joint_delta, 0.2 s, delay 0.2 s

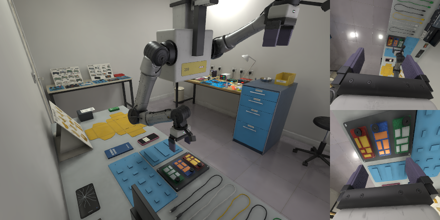R joints -19 15 -5 134 13 -113 14, 254 -253 959, 0 0 -100, 2 -100 0, 94. L joints 117 6 -92 76 116 -97 71, 508 -52 1435, 0 0 -100, 0 -100 0, 94. Torso joints 528. Base. Camera 752 -704 1449, -74 54 -40, 59 80 -2

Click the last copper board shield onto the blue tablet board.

done
